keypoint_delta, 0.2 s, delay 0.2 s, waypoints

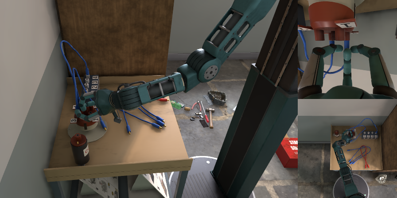R -224 567 661, -92 37 12, -29 -47 -83, 19, tips 0 -22 149, 15 9 148, 12 -7 130. Base. Camera 705, 3 62 79, 100 -5 0

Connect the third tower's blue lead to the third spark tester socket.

R501502502500502503498498495t500504498i506503504m500500500 B500500500
